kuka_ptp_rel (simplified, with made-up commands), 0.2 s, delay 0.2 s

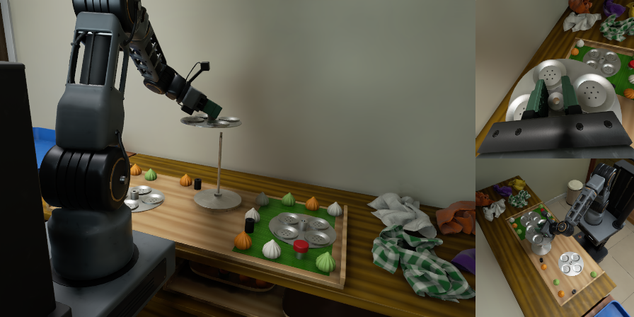R joints -16 15 107 -72 63 -67, 554 -23 309, 47 -75 -47, -85 -53 1, 24. Torso joints 508. Base. Camera -344 -404 466, 91 30 -30, 33 -94 7

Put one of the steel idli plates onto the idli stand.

PTP_REL {A1 0.53, A2 0.42, A3 1.07, A4 -1.34, A5 -0.99, A6 1.55}
GRIP(0.4)
